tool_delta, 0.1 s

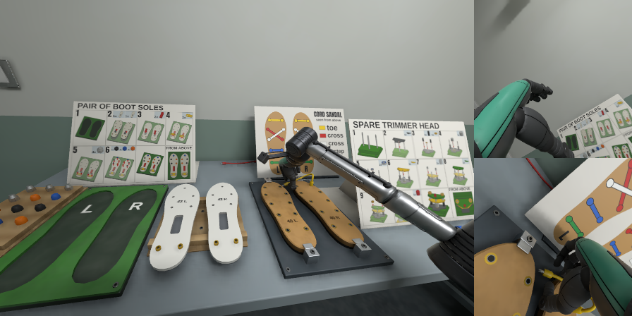R 203 307 492, 28 96 1, -7 1 100, 18, tips 19 23 106, 17 68 108, 6 44 70, -10 41 63, -21 39 56. L -278 -125 203, -11 66 75, 9 76 -65, 96, tips 15 12 123, 21 -106 124, 4 -106 125, -13 -107 122, -28 -104 102. Base. Head -8 6. Camera 328, 2 40 92, 100 -4 0

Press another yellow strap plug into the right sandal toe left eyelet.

R496499485499500500505t498495500i499500500m500500504r500500501l500501503 L501500499500500500500 B500500500 E500500
